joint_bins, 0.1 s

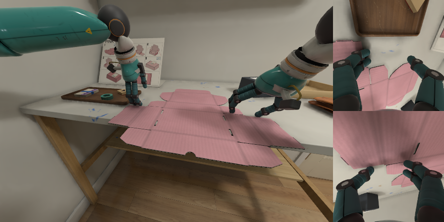R joints 82 67 -70 113 57 -61 -15, 551 -164 825, 45 18 -88, -2 98 19, 65, tips 0 -41 145, 12 41 146, -12 41 146. L joints 69 56 -45 102 -129 83 54, 598 213 837, 44 0 -90, 90 0 44, 83, tips 0 52 145, 12 -48 147, -12 -48 147. Torso joints 426. Base. Head 12 28. Camera 191 19 988, 86 18 -47, 21 -98 0

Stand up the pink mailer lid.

128 128 128 128 128 128 128 138 128 128 128 128 128 128 128 128 128 128 128 128 128 128 128 128 187 128 128 128 128 128 128 128 128 128 128 128 128 128 128 128
